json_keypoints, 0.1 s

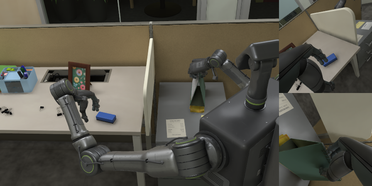R 683 -445 178, 32 -49 -81, 77 63 -8, 20, tips 19 36 148, 25 75 149, 5 72 149, -15 68 145, -33 70 130. L 726 267 292, -8 -3 -100, -45 90 1, 66, tips 18 -13 148, 28 -97 149, 8 -97 149, -12 -48 79, -25 -47 71. Camera -376 795 1307, 63 -48 -61, -64 -77 -7
{"right": {"points": [644.7, -386.3, 275.1, 667.3, -457.3, 179.0, 698.1, -432.3, 176.0], "thumb": [18.5, 35.7, 147.7], "index": [24.8, 74.8, 149.0], "middle": [4.7, 71.7, 148.9], "ring": [-15.3, 67.9, 145.3], "little": [-33.0, 70.4, 130.3]}, "left": {"points": [734.8, 270.4, 411.7, 706.4, 305.7, 292.6, 744.8, 228.5, 291.7], "thumb": [18.3, -13.3, 148.0], "index": [28.2, -97.4, 149.1], "middle": [7.9, -97.3, 149.0], "ring": [-11.8, -47.9, 78.6], "little": [-25.3, -46.5, 70.6]}}

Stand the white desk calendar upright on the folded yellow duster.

{"right": {"points": [644.7, -386.3, 268.8, 673.1, -452.7, 172.2, 692.3, -437.1, 170.3], "thumb": [16.5, 51.7, 143.7], "index": [24.9, 65.6, 146.3], "middle": [5.0, 65.6, 146.5], "ring": [-15.1, 66.6, 144.9], "little": [-33.0, 70.3, 130.3]}, "left": {"points": [734.9, 270.6, 411.7, 706.5, 306.0, 292.5, 744.9, 228.7, 291.7], "thumb": [18.0, -13.2, 147.9], "index": [28.2, -97.6, 149.1], "middle": [7.8, -97.4, 149.0], "ring": [-11.9, -47.7, 78.4], "little": [-25.7, -46.6, 69.9]}}
